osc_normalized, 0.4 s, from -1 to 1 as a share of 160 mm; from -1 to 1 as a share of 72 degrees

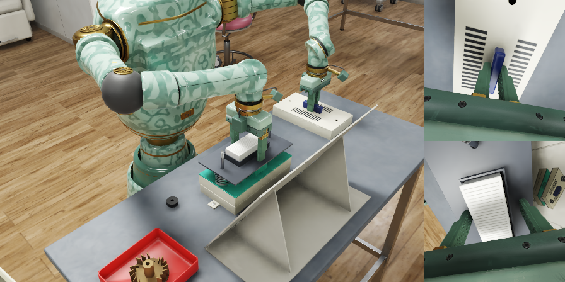R 486 -81 916, 0 1 -100, 100 -1 0, 78. L 433 316 849, 1 0 -100, -1 -100 0, 13. Base. Camera 1016 -725 1536, -59 57 -58, 71 70 -3

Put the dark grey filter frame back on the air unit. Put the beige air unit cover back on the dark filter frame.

[-0.031, -0.029, 0.273, 0.002, -0.002, 0.039, -0.43, 0.007, -0.046, 0.307, 0.005, 0.001, -0.109, 1.00, 0.000, 0.000, 0.000]
